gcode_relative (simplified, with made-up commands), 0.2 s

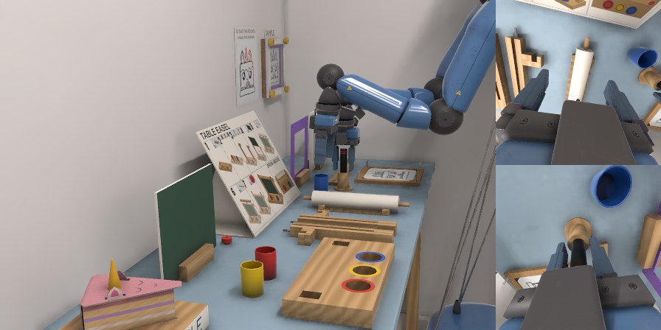R 514 44 77, 0 0 -100, 100 1 0, 40. L 525 272 155, 8 1 -100, 0 -100 -1, 94. Base. Camera 156 1887 505, 34 -91 -22, -94 -34 -3

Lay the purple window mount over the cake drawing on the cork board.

T1 G91 G1 X0.5 Y0.0 Z27.4
